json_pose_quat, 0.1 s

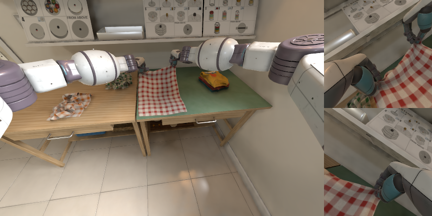R 1077 -229 941, 46 3 -89, 88 5 46, 0, tips 21 51 152, 30 68 154, 6 66 152. L 1040 17 914, 43 -10 -90, -88 19 -44, 0, tips 21 -51 150, 30 -70 153, 6 -73 153. Base. Head -9 46. Camera 235 -12 1322, 69 -10 -72, -15 -99 0
{"right": {"position": [1.077, -0.229, 0.941], "rotation": [0.164, 0.668, 0.705, 0.174], "gripper": 0.000, "thumb": [0.021, 0.051, 0.152], "index": [0.030, 0.068, 0.154], "middle": [0.006, 0.066, 0.152]}, "left": {"position": [1.040, 0.017, 0.914], "rotation": [0.140, -0.612, 0.758, -0.177], "gripper": 0.000, "thumb": [0.021, -0.051, 0.150], "index": [0.030, -0.070, 0.153], "middle": [0.006, -0.073, 0.153]}, "base": [0.000, 0.000, 0.000], "head": [-0.150, 0.799]}

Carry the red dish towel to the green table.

{"right": {"position": [1.074, -0.229, 0.942], "rotation": [0.162, 0.668, 0.705, 0.173], "thumb": [0.023, 0.059, 0.149], "index": [0.029, 0.061, 0.151], "middle": [0.006, 0.065, 0.152]}, "left": {"position": [1.038, 0.018, 0.916], "rotation": [0.138, -0.613, 0.758, -0.175], "thumb": [0.023, -0.058, 0.148], "index": [0.030, -0.064, 0.151], "middle": [0.006, -0.071, 0.152]}, "head": [-0.152, 0.799]}
